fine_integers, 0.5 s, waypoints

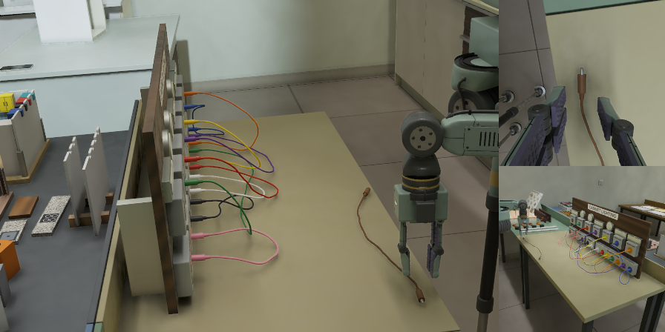R 461 301 62, 2 12 -99, 99 -12 0, 35. Base. Camera 813 1271 723, -5 -91 -41, -99 9 -7
46101,30116,6216,-22921,-20233,-1435,3506,0,0,0

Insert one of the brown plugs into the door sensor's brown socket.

46088,30237,1955,-22923,-20228,-1425,1706,0,0,0
